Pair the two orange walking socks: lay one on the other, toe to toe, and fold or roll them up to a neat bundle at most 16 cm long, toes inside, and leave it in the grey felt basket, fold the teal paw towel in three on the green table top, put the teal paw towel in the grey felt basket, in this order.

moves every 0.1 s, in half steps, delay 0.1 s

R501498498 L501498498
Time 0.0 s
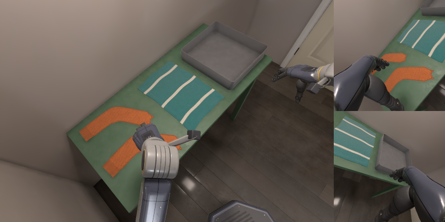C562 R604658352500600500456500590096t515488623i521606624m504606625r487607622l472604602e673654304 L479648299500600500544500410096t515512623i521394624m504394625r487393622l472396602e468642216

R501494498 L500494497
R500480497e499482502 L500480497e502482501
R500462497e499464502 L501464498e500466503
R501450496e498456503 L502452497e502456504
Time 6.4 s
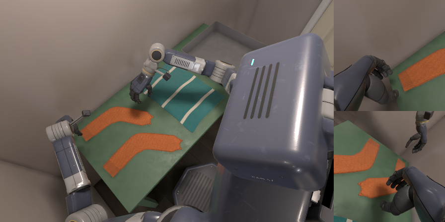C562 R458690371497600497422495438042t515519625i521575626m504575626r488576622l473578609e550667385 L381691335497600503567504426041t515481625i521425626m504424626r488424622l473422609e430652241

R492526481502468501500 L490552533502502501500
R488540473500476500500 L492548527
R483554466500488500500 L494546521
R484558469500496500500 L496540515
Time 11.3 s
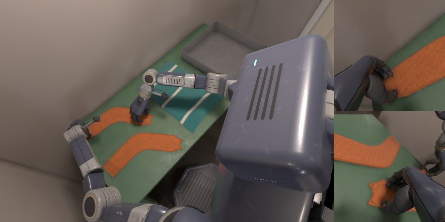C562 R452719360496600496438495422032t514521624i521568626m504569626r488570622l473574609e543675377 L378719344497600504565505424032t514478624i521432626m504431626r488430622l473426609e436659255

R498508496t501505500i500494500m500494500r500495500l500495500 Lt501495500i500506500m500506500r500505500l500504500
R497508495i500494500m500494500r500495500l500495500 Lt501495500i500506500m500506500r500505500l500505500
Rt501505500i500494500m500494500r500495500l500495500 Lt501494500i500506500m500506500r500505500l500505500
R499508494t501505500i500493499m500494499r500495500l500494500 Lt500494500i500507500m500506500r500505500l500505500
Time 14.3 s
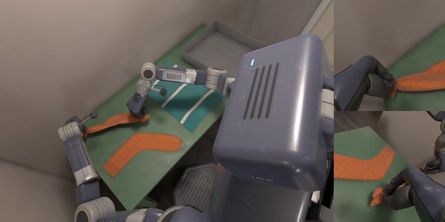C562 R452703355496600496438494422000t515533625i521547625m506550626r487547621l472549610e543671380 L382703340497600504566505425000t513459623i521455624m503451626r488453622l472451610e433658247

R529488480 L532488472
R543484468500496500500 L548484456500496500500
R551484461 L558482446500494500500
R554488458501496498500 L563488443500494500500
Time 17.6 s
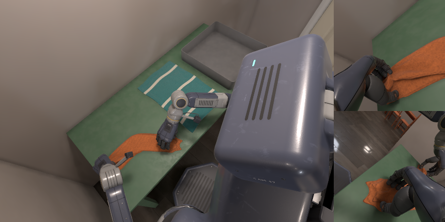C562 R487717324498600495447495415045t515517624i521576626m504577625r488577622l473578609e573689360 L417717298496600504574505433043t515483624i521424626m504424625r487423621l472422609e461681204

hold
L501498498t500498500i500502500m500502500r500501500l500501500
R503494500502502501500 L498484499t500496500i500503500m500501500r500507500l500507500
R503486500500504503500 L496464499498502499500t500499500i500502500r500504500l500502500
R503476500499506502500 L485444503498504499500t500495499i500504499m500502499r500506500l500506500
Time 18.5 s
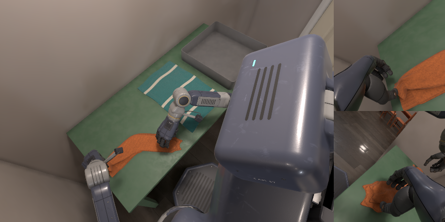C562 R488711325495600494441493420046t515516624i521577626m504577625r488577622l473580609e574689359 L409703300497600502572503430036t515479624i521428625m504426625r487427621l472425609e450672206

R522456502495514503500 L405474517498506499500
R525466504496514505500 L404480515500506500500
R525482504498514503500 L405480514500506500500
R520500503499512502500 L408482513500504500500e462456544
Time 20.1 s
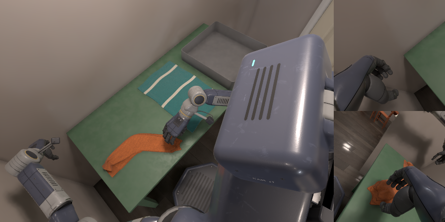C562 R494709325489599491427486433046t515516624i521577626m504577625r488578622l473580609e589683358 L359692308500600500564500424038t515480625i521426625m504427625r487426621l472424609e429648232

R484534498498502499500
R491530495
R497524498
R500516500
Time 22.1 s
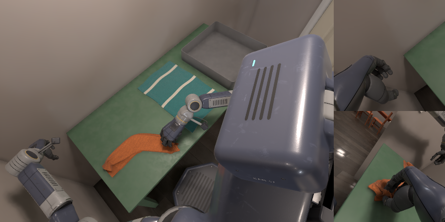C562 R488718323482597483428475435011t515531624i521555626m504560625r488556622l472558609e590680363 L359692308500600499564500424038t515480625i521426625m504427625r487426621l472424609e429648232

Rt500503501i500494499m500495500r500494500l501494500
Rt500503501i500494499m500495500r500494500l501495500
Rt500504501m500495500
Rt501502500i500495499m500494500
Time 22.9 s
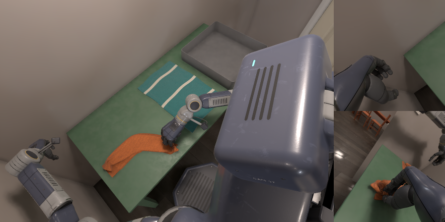C562 R487717323481597482427474436002t515532626i522549625m504550626r488547622l473549609e589680364 L359692308500600499565500424038t515480625i521426625m504427625r487426621l472424609e429648232

R479446491507510488500t505541481i497481490m501491494
R479446491506510489500t505542479i496478489m501489494
R483454492505508491500
R491474495502506494500
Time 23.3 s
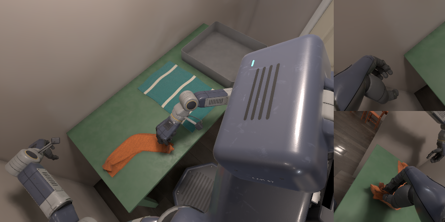C562 R483707321487598487422482440000t515536625i522550626m505552626r487547622l473549609e579683366 L359692308500600499565500424038t515480625i521426625m504427625r487426621l472424609e429648232

R498492499t505540478
R503498500t505541478i496476488m501487493
hold
hold
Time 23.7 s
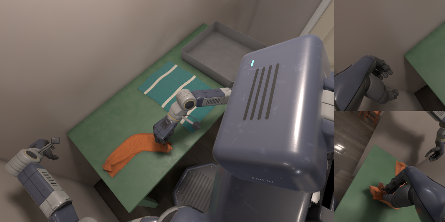C562 R481704321490599488420485442000t515537625i522551626m506552626r487547622l473549609e575684366 L359692308500600499565500424038t515480625i521426625m504427625r487426621l472424609e429648232

hold
hold
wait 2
R478486493505504494500
R456472485508508486500
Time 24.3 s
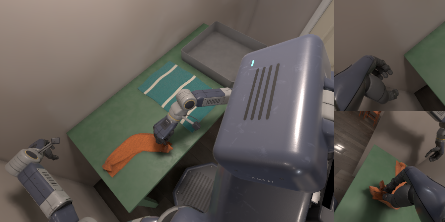C562 R481704321490599489419486443000t516537625i522550626m509552626r487547621l473549609e571684367 L359692308500600499564500424038t515480625i521426625m504427625r487426621l472424609e429648232

R443466478508510483500e372478539 L500500500
R438462479510512485500e366456544
R430462475511514483500t505541478e356444531
R421468471511518480500e350438509
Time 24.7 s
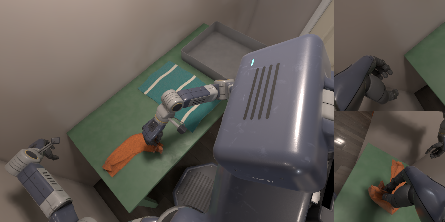C562 R470697318501600495415498448000t516537625i522550626m509552626r487547621l473549609e549680374 L359692308500600499564500424038t515480625i521426625m504427625r487426621l472424609e429648232

R415484468512518479500
R412502466512518479500
R414520467512518479500
R417536473513518480500
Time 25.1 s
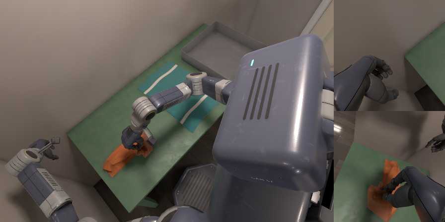C562 R452693312518598502410517460000t515537625i522550626m509552626r487547621l473549609e519667372 L359692308500600499565500424038t515480625i521426625m504427625r487426621l472424609e429648232

R422548476512518482500
R428556478511516483500
R440558483508512486500
R454558487506510489500
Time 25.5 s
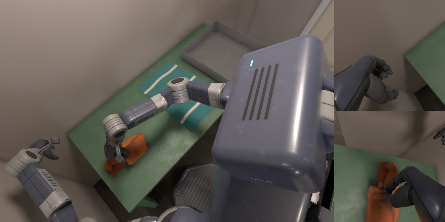C562 R434703306534594507410535475000t515537625i522550626m509552626r487547621l473549609e501659357 L359692308500600499565500424038t515480625i521426625m504427625r487426621l472424609e429648232

R468552492505508494500
R478542495505504497500
R487526500504502498500t504537481i497480490m496489494r500502501l499502500
R493506499t502517492i499498498m496500497r499511501l498508501
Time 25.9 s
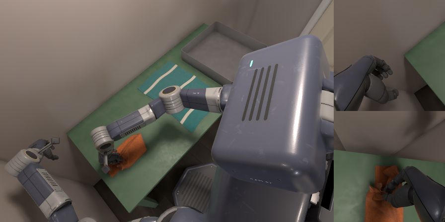C562 R426713303541591509411542482000t515537625i522550626m509552626r487547621l473549609e494657346 L359692308500600500565500424038t515480625i521426625m504427625r487426621l472424609e429648232

R497496500t500494499i499513501m497514499r499524502l499520501
R497494500t500484500i499518500m499515499r500518500l500519500e494488498
R497494500t501480501i499519500m499516500r501509499
R498492499t500487500i500512499r501505498l501507499
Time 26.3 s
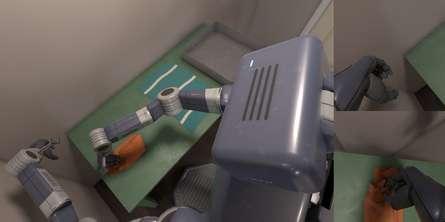C562 R424714303542590509411543482013t515534624i521561626m505563625r487566623l471566610e493656345 L359692308500600500564500424038t515480625i521426625m504427625r487426621l472424609e429648232

Rt500496500i500504499l501504499
R502496501t500501500m500501500r500504500
hold
Rl500501500
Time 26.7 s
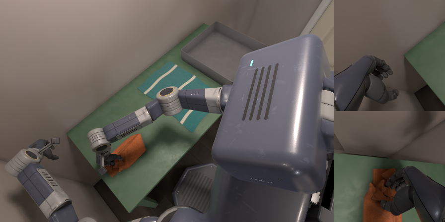C562 R423713303541591509411542482034t515522624i521572625m504572625r488572622l473574609e493655344 L359692308500600500564500424038t515480625i521426625m504427625r487426621l472424609e429648232

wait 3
R504498501
hold
R504498501
hold
hold
R504488501497498508500
R506474502493496515500
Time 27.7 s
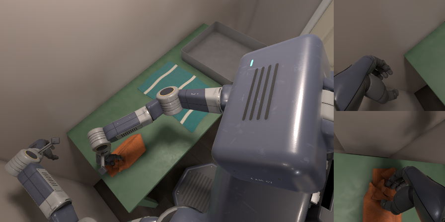C562 R424713303541591509411542482034t515522624i521572625m504572625r488572622l473574609e493655344 L359692308500600500564500424038t515480625i521426625m504427625r487426621l472424609e429648232

R511462506491494521500
R515456510489492527500t500495500i500504500m500504500r500505500l500505500
R524462519488490531500t500493500i500507500m500507500r500507500l500507500
R534472527488490531500m500506500
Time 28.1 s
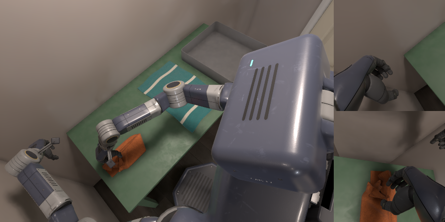C562 R425705304523597504406523475038t515520624i521574625m504574625r487574622l473576609e499659354 L359692308500600500564500424038t515480625i521426625m504427625r487426621l472424609e429648232

R538480530487490533500e575544560
R536486529487490533500
R539492531488490531500
R541494535488490531500
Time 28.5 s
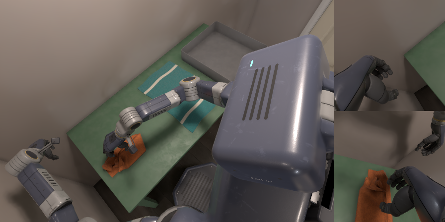C562 R431701310498600495406497467048t515516624i521579625m504578625r487579622l473581609e515668367 L359692308500600500564500424038t515480625i521426625m504427625r487426621l472424609e429648232

R543494536486490530500
R544496535485490532500
R541496535487490533500e608540496
R539498534488490531500
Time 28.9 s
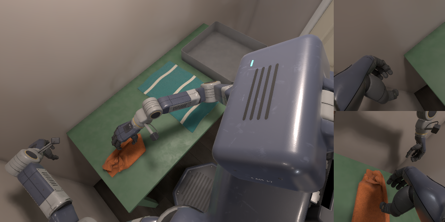C562 R440699319472594483414467461048t515516624i521579625m504578625r487579622l473581609e545683369 L359692308500600500564500424038t515480625i521426625m504427625r487426621l472424609e429648232

R541500538489490527500
R546502542491492524500
R550508547492494519500
R549514544493496515500
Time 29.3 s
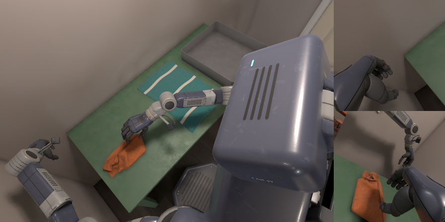C562 R448699326457587475423450459048t515516624i521579625m504578625r487579622l473581609e560686366 L359692308500600500564500424038t515480625i521426625m504427625r487426621l472424609e429648232

R540514537496496512500
R529510525497496508500e533498490
R517508514e513496500
hold
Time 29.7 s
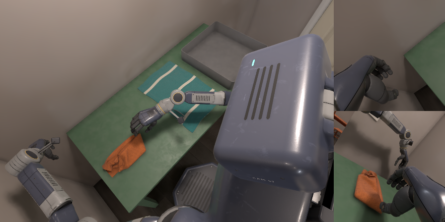C562 R455701333450582471429442460048t515516624i521579625m504578625r487579622l473581609e573687362 L359692308500600499565500424038t515480625i521426625m504427625r487426621l472424609e429648232

hold
hold
R493512489
R483528479502500501500
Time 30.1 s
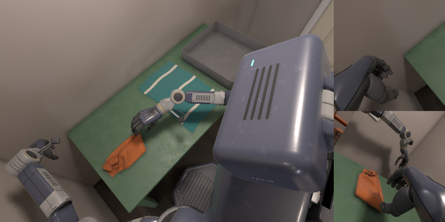C562 R455702333451582471429443460048t515516624i521579625m504578625r487579622l473581609e574687362 L359692308500600499564500424038t515480625i521426625m504427625r487426621l472424609e429648232

R481538475502498501500
R482542478
R488538486
R496530492
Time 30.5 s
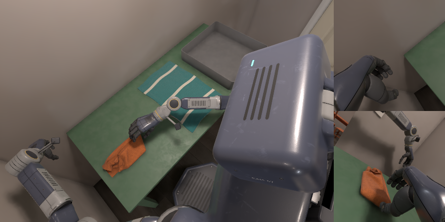C562 R450711328451582471429443459048t515516624i521579625m504578625r487579622l473581609e570690359 L359692308500600499565500424038t515480625i521426625m504427625r487426621l472424609e429648232

R502520497
R503512500t500505500i500496500m500496500r500496500l500495500
R500508500t500506500i500495500m500495500r500495500
R498506499m500495500r500495500l500495500
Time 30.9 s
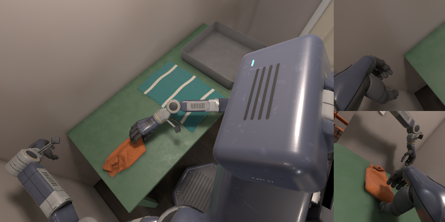C562 R450715328450582471429443459044t515518624i521577625m504577625r488577622l472578609e570691356 L359692308500600499564500424038t515480625i521426625m504427625r487426621l472424609e429648232

R500504497t500504500i500496500m500495500r500495500l500495500
R500502497t500504500i500496500m500495500r500495500l500495500
R500502497i500496500m500495500r500495500l500495500
R500502497t500504500i500496500m500495500r500495500l500495500
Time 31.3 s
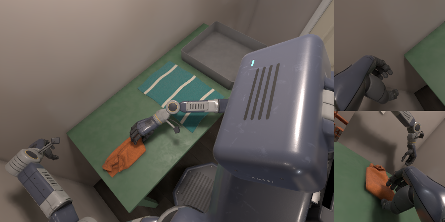C562 R449716327451582471429443459032t515524624i521571625m504570625r488570622l472572609e569692356 L359692308500600499564500424038t515480625i521426625m504427625r487426621l472424609e429648232

R500504497t500504500i500496500m500495500r500495500l500495500
R498504499t500504500i500496500m500495500r500495500l500495500
R498502499t500504500i500496500m500495500r500495500l500495500
R498502499t500503500i500496500m500495500r500495500l500495500
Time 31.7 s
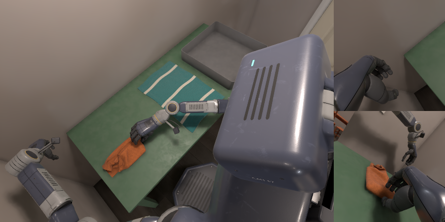C562 R449717327451582471429443459021t515529624i521566625m504564625r488564622l472566609e568692355 L359692308500600499564500424038t515480625i521426625m504427625r487426621l472424609e429648232

R498504496t500503500i500496500m500495500r500495500l500495500
R498504496t500503500i500496500m500495500r500495500l500495500
Rt500503500i500495500m500495500r500495500l500495500
R500502497t500503500i500495500m500495500r500495500l500495500
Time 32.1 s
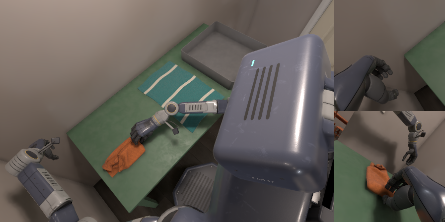C562 R448718326451582471429443459011t516534624i521562625m504558625r488558622l472559609e568692355 L359692308500600499564500424038t515480625i521426625m504427625r487426621l472424609e429648232

R500502497t499503500i500495500m500494500r500494500l500495500
Rt500503501i500495500m500494500r500494500l500495500
Rt500504500i500494500m500493499r500494500l501495500
Rt500505500i500493500m500492499r500495500l501495500
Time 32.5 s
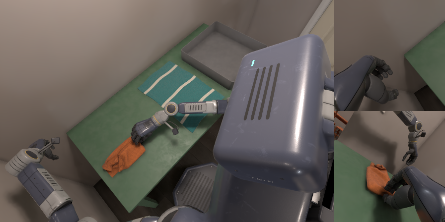C562 R448718326450582471429443459005t515536625i521557626m504554627r487551622l472553609e567692355 L359692308500600499564500424038t515480625i521426625m504427625r487426621l472424609e429648232

Rt500501499i500492499m501496498
R501500498501500498500i500491498
R495484493506496492500t501517495i499488496m501491496e480482541
R490464487512494489500t503531487i498483492m501487494e462466567
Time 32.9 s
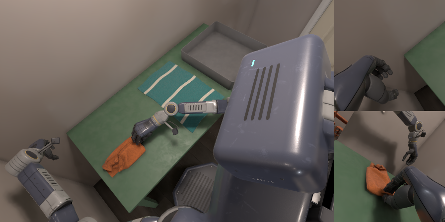C562 R447717326452583472429444458004t515534625i521553626m504553627r487547622l473549609e567692355 L359692308500600500564500424038t515480625i521426625m504427625r487426621l472424609e429648232

R485446480514492486500t505542479i498478489m501485493
R485442480512492484500m501485492
R490462487507496491500
R499486494t505540479
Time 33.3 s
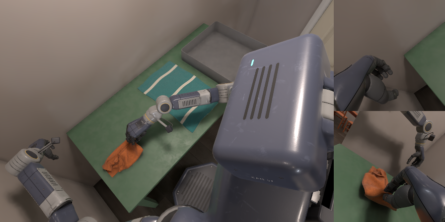C562 R444707323463590477426456449001t516536625i520553626m506552628r487547622l473549609e556684369 L359692308500600499564500424038t515480625i521426625m504427625r487426621l472424609e429648232

hold
hold
hold
hold
hold
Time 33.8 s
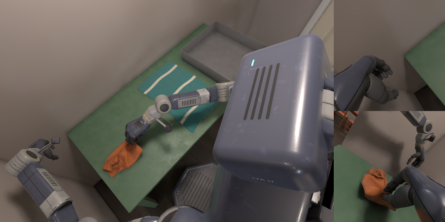C562 R444706322463590478426457449001t516536625i521553626m508553628r487547622l473549609e555683370 L359692308500600499565500424038t515480625i521426625m504427625r487426621l472424609e429648232

hold
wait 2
R485484483506496492500
R469470465514492486500
R456462450519488479500
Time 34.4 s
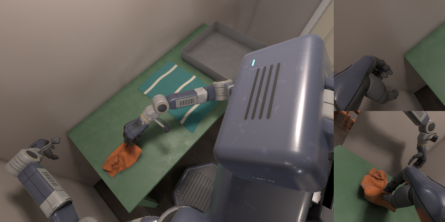C562 R442704320467592480425461446001t516536625i521552626m508552628r487547622l473549609e552682372 L359692308500600499565500424038t515480625i521426625m504427625r487426621l472424609e429648232

R449460442520488475500
R446468437521488476500e358418495
R447484435521488476500
R447504435521488476500
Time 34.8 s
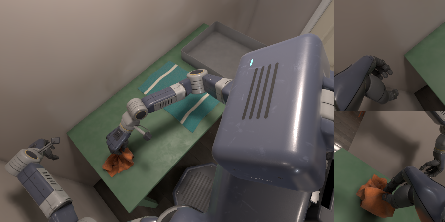C562 R431698308486599493426485435001t516536625i521552626m508552628r487547622l473549609e523667375 L359692308500600499565500424038t515480625i521426625m504427625r487426621l472424609e429648232

R447522435521488476500
R452532441521488476500
R457538448519488479500
R465542457515490484500
